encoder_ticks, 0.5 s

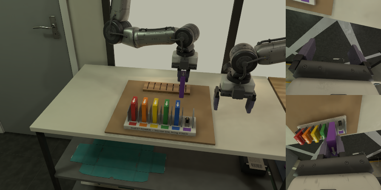R joints 10 11 -90 114 11 -103 -112, 101 46 229, 0 0 -100, -41 91 0, 19. L joints 1 60 -63 129 25 -73 -87, 181 269 224, 0 0 -100, -42 91 0, 94. Torso joints 650. Base. Camera 888 405 692, -69 -49 -54, -57 82 -1
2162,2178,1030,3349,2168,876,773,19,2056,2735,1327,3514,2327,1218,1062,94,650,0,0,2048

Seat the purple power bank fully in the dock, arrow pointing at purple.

2171,2095,1030,3091,2172,1049,730,0,2056,2734,1327,3512,2327,1219,1061,94,651,0,0,2048
